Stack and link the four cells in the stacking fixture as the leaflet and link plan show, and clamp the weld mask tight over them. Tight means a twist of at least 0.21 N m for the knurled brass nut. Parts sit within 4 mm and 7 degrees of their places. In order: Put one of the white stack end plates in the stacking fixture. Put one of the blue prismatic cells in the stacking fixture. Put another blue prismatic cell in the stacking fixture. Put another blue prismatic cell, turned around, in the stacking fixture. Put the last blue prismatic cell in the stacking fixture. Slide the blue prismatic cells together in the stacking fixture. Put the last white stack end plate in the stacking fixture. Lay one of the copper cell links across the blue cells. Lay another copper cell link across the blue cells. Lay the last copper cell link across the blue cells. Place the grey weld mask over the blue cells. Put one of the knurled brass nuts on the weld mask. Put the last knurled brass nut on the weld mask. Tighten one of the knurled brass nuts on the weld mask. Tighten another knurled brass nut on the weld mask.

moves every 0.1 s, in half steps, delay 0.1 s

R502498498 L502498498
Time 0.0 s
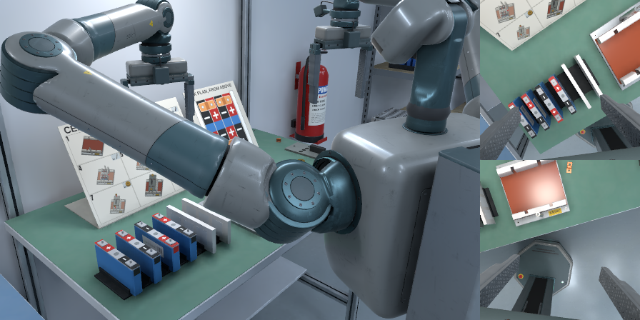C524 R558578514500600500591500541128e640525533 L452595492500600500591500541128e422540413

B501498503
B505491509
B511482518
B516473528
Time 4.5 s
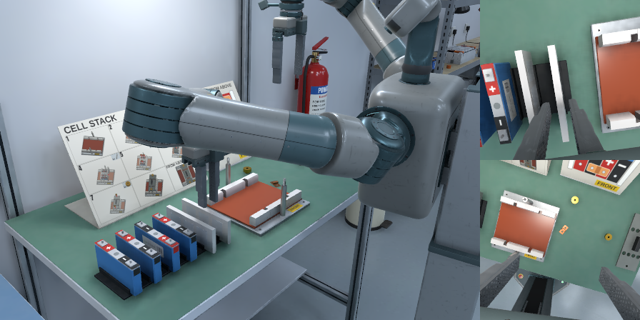C524 R533578571500600500553500585128e590525632 L478646500500600500566500575030e466558418

hold
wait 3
L504496500
hold
hold
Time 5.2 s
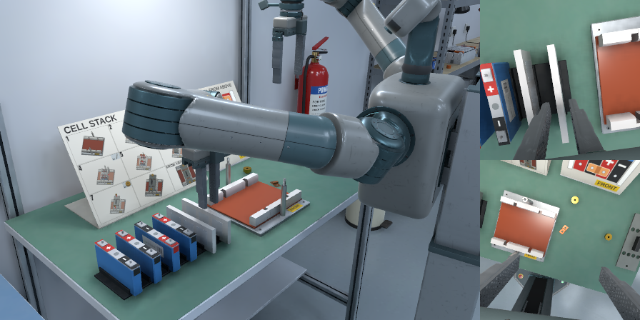C524 R533578571500600500553500585128e590525632 L478646500500600500566500575030e466558419

hold
L502512500
L500528500
L500552500
L502566500e487532515
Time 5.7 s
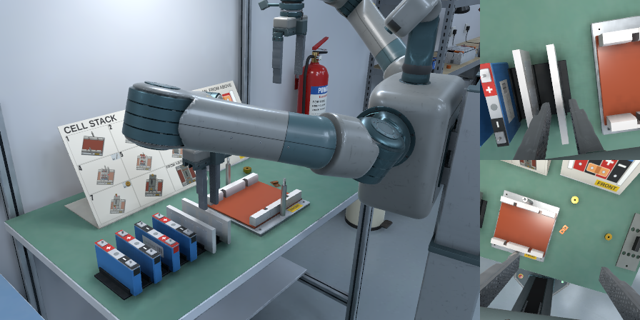C524 R533578571500600500553500585128e590525632 L478649500500600500566500575030e465560419

L502564500e488528517
L502550500
L502528500
hold
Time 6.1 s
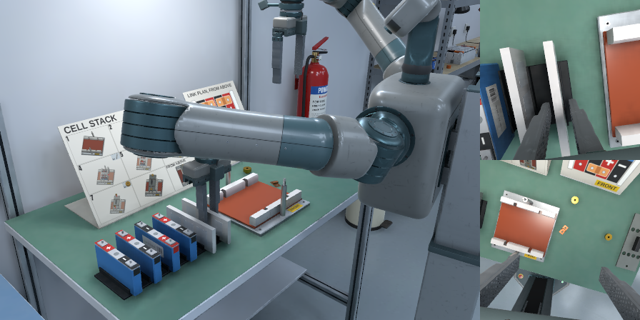C524 R533578571500600500553500585128e590525632 L478659500500600500566500575030e464564421

hold
hold
L504498500500500500470
hold
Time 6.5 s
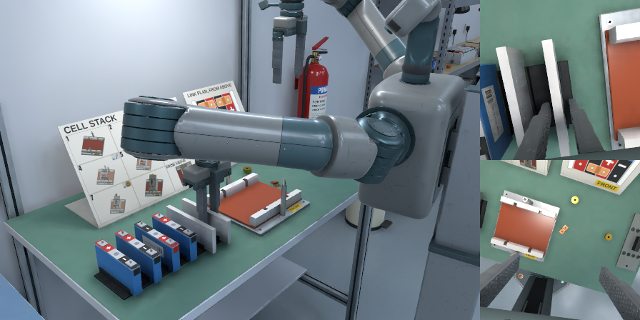C524 R533578571500600500553500585128e590525632 L478660500500600500566500575016e464565421

hold
L502498500
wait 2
L502480500
L504458502
L513420513
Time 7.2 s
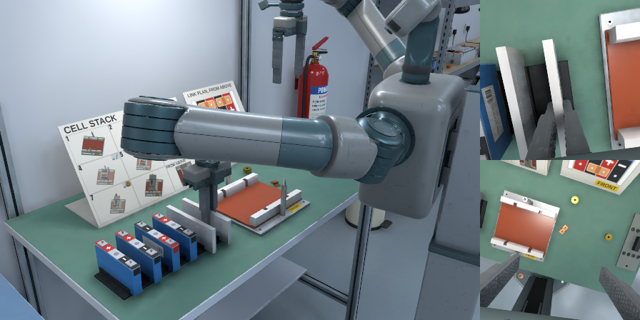C524 R533578571500600500553500585128e590525632 L478659500500600500566500575012e464564421

L529392529498500500500e508440525
L555390559498500498500e504426567
L580408588496500496500e498424610
L598436610495500493500e496432646
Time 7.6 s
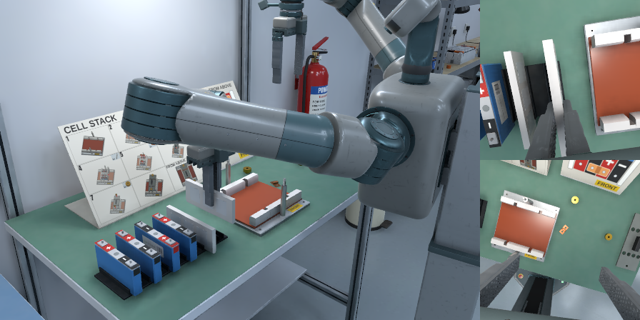C524 R533578571500600500553500585128e590525632 L486640509501600499566500575012e465552430

L602460614e500450657
L589504599496500496500e497482642
L570544573e493514618
L542564540e489534577
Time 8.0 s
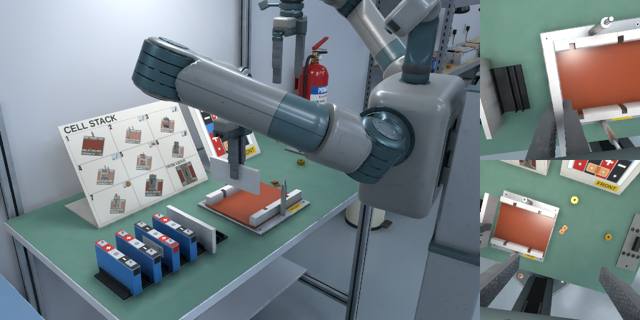C524 R534578572500600500553500585128e590525632 L501639526503600495566501575012e465546456

L518560518e488536539
L506538503e493526515
Le496514504
hold
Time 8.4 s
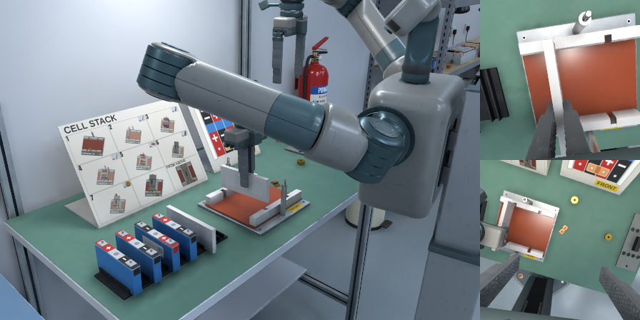C524 R533578572500600500553500585128e590525632 L504647529504600496566500575012e464550461

hold
hold
hold
hold
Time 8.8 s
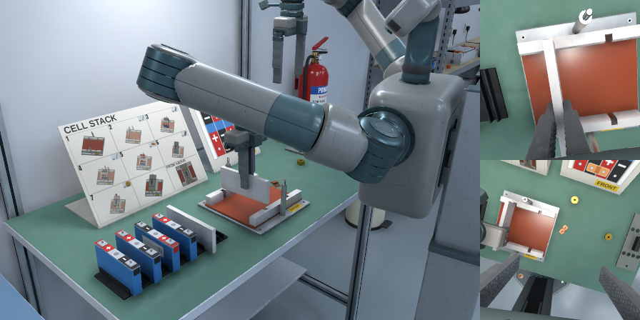C524 R533578572500600500553500585128e590525632 L504647529504600496566500575012e464551461

L500498498
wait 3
L500506500
L498512500
L498514500
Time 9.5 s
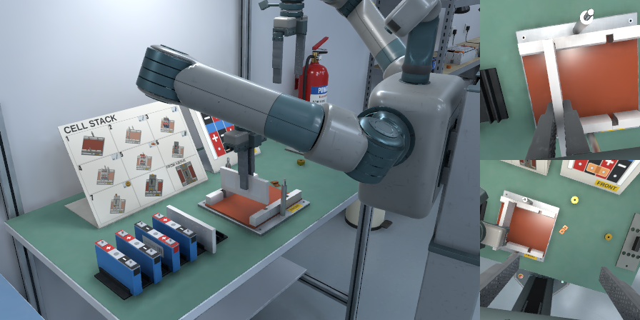C524 R534578572500600500553500585128e590525632 L503648529504600496566500575012e463551461

L498512502
L498510502
L498512502
L500514502502500500500
